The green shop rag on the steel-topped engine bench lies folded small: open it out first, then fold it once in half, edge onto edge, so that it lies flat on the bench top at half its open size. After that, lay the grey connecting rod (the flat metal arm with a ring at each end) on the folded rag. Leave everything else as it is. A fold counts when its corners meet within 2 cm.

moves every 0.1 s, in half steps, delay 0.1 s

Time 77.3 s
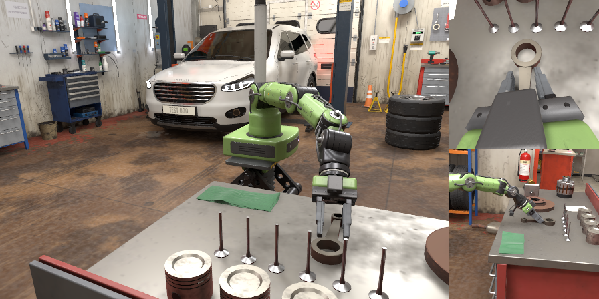C517 R554597411482568429403500525043e557539514

hold
R499496503500500500460
R499498503500500500460
R499498503500500500460
hold
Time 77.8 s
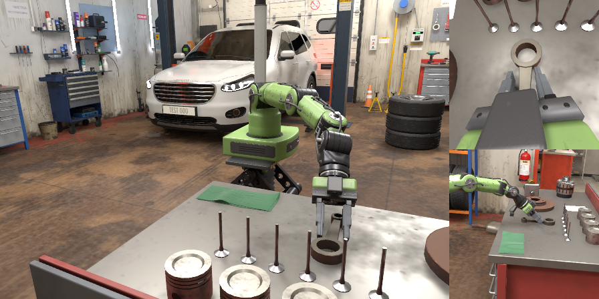C517 R554598411482568429403500525043e556540514

hold
R501496502500498500470
hold
R498496501
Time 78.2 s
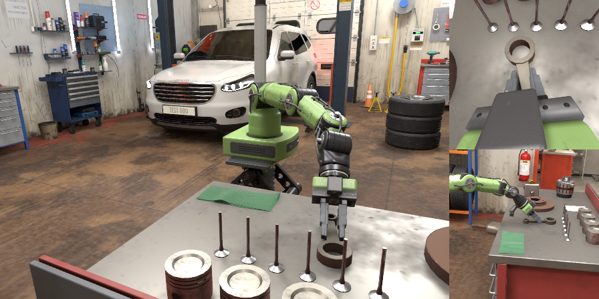C517 R554598411482569430403500525025e557540514

R497494502
R497478502
R494460506
R492450514
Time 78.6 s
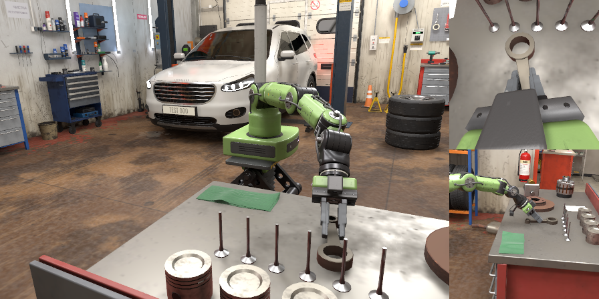C517 R554596411482569429403500525023e556538514

R489450518
R493466516
hold
hold
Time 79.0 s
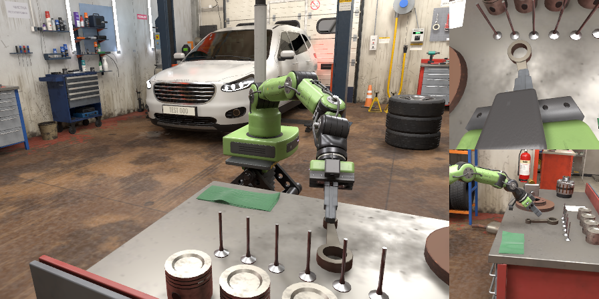C517 R553588413482568429403500525000e556527516

hold
hold
R505498520510498497540
R512500537520494495540
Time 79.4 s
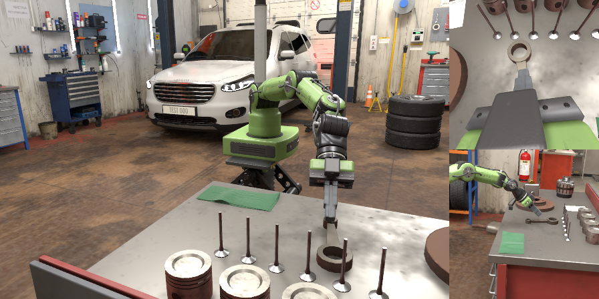C517 R553588414482569430403500525000e556527516

R514498545525494495540
R514502545527494494540
R513504543527494494540
R511508540524492493536
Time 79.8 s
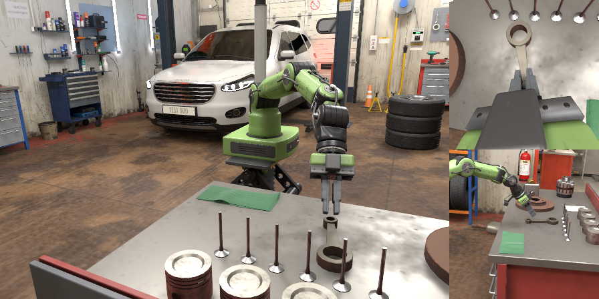C517 R556589422488581443402500520019e555521517

R510516529518494495500
R506528522511498499500
R502538512504500500500
R501538506
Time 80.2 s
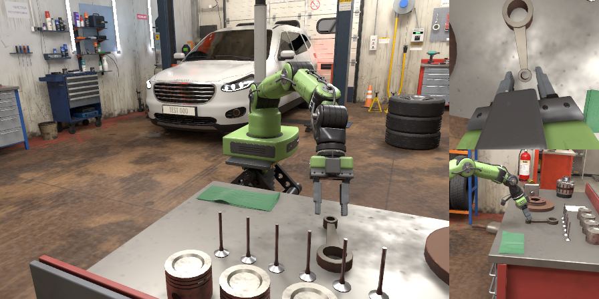C517 R558593428492587452401500517048e553521517

R499522503
R499506503
hold
R499496503500500500460
R499496503500500500460
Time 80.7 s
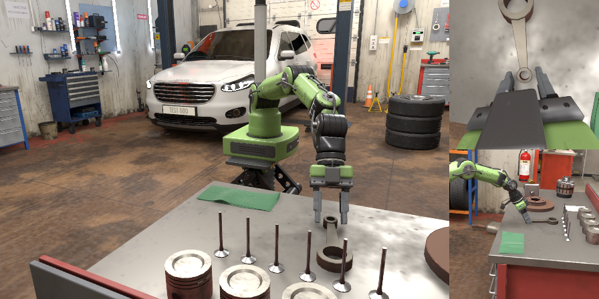C517 R558598428492587452401500517048e554523516

R498496501500500500460
R498496501500500500462
hold
R499496503
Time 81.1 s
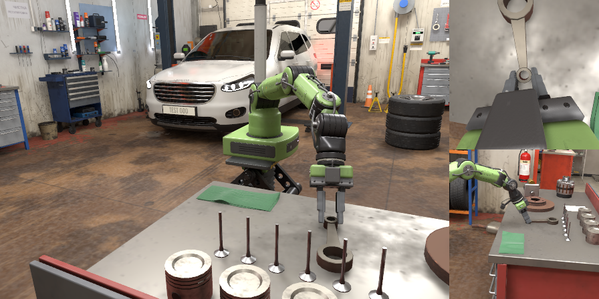C517 R558598428492588452401500517030e554523516

R498496505500498500500
R493498525504496500500
R487498546511492499500
R485498566516488500500
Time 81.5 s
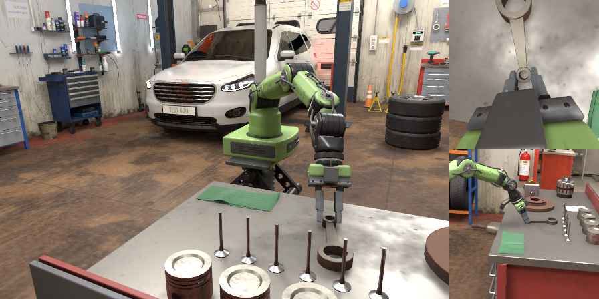C517 R557598430493588454401500515030e553521517

R482498574521484500500
R480498578521484500500
R480500578521486500500
R480500578521486500500
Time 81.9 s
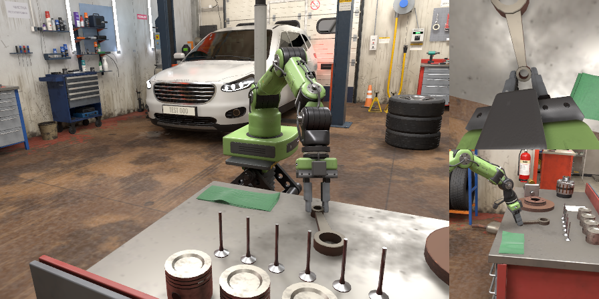C517 R553598445498594465400499504030e548510520

R480500578521486500500
R479500576519486501500
R480500574519486501500
R484500564519488501500
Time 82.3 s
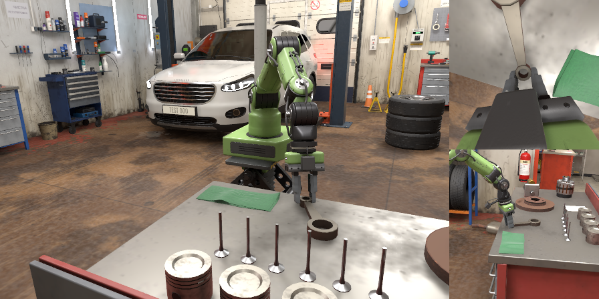C517 R549599460501598478400500494030e544502524

R487500551514490501516
R493498529
R498498513
hold
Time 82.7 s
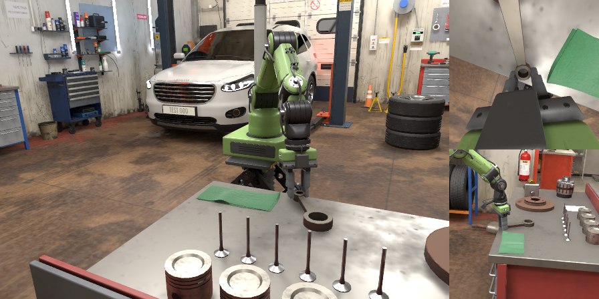C517 R547599469502599486401500488030e542498526

hold
hold
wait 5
R500498500
hold
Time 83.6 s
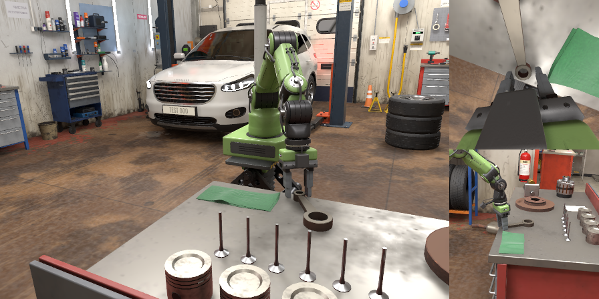C517 R547599469501599486401500488046e542498526

hold
hold
R501496481502500499500
R503496457
R505498440503500501500
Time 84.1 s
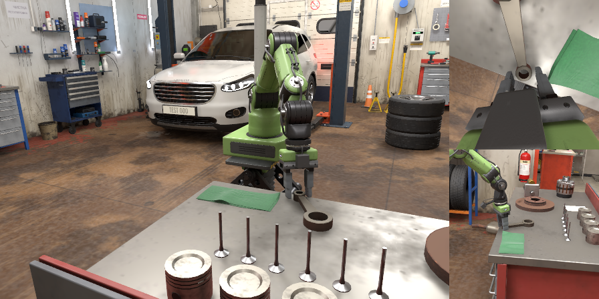C517 R547599467502599486401500488046e542499525

R506500434503500501497
R507500432
R508498433502500499497
R507496439502500499497
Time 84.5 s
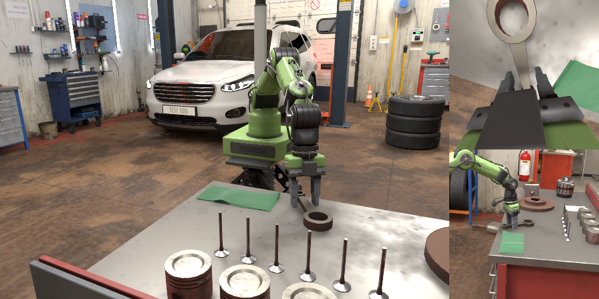C517 R549599453501599489401500488046e543512519

R505496451
R503496473
hold
hold
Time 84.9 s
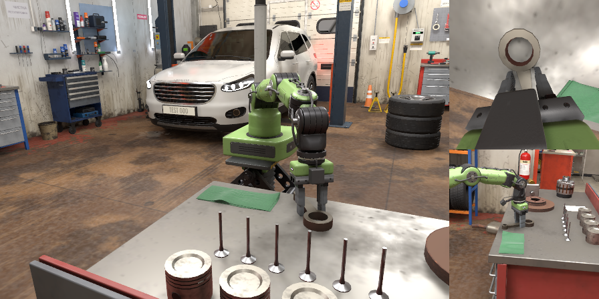C517 R550600443502600490401500488043e543529513

R498496501498500501460
R498496501498500501460
R498498501500500500470
hold
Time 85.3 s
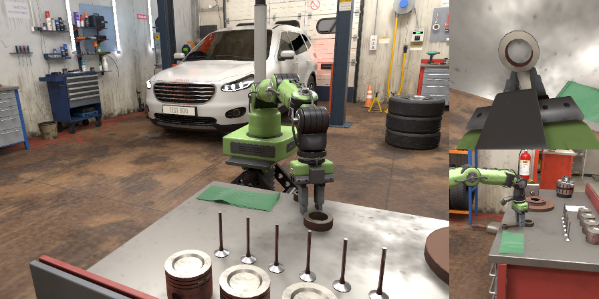C517 R550599443501599489401500488027e543529513

hold
hold
R499494503
R500484504
R499470507
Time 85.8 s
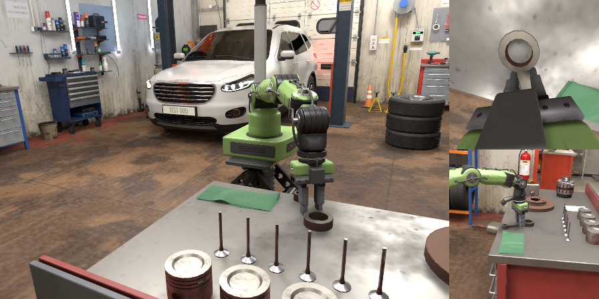C517 R550599443501599490401500488027e543529513

R499458507
R498458508
R498470505
hold
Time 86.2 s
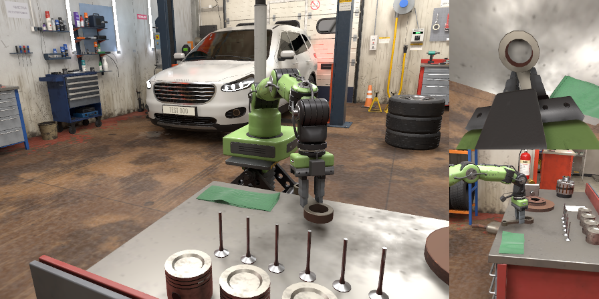C517 R550594444501599490401500488027e543524514

hold
hold
hold
hold
R498492505
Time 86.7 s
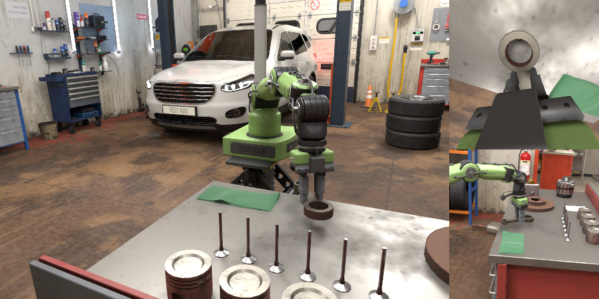C517 R550593444501599490401500488027e543524514

hold
hold
hold
R483486514498488501500
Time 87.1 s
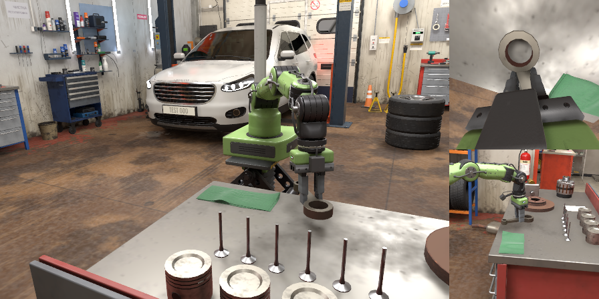C517 R550592444501599490401500488027e543523515

R464478525498474501500
R447474537499464498500
R440478543502460499500
R436486545500456500500
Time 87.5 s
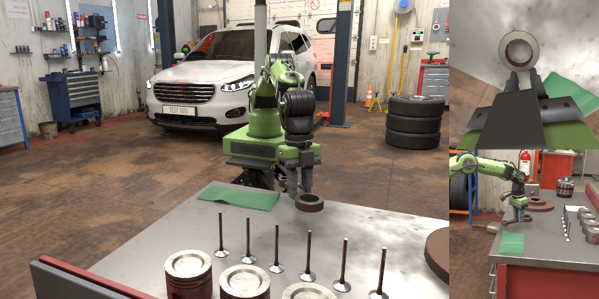C517 R542590449504599490405500468027e539514517

R433492545500452500500
R432494546500452500500
R430496547500452500500
R431496548500452500500
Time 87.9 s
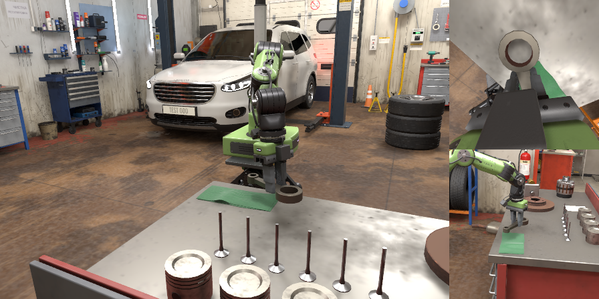C517 R528589458507599491422500438027e531505522

R431496548500452500500
R435496544500452500500
R440500541500454500500
R453508531501466502500
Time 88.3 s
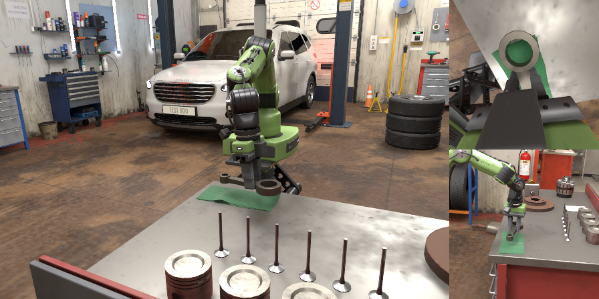C517 R514590467510599494449500414027e525502524

R469518522501480502500
R488524511500492500500
R496524505
R501520502
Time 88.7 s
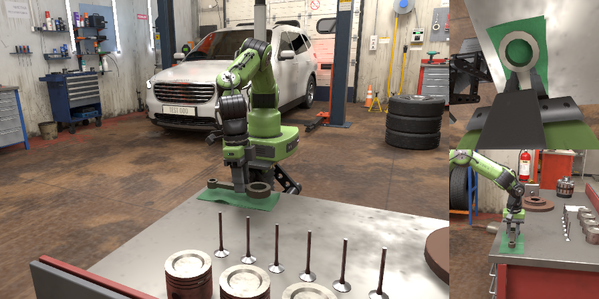C517 R508595471510599496460500408027e522504524

R501514502
R499506503
R499498503
hold
